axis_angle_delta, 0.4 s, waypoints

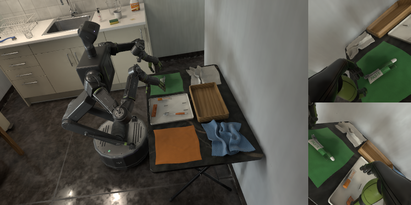R 421 -160 108, 0 -1 -100, 98 20 0, 96, tips 15 -12 123, 21 106 124, 4 106 125, -13 107 122, -28 104 102. L 427 100 95, 8 1 -100, -100 -1 -8, 28, tips 15 -25 125, 24 -69 126, 7 -68 125, -10 -41 66, -22 -39 60. Base. Camera 549 -1317 1029, -10 74 -66, 99 0 -15

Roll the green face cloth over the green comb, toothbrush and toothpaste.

right position: 0.0 -0.1 0.0; thumb: 0.0 0.0 0.0; index: 0.0 0.0 0.0; middle: 0.0 0.0 0.0; ring: 0.0 0.0 0.0; little: 0.0 0.0 0.0
left position: -0.2 -1.4 0.0; rotation: -0.54 -0.21 -0.82 0.1; gripper: 2.8; thumb: 0.0 0.0 0.0; index: 0.0 -0.1 0.0; ring: 0.0 0.0 0.0; little: 0.1 0.0 0.0
base: 0.2 1.2 0.0
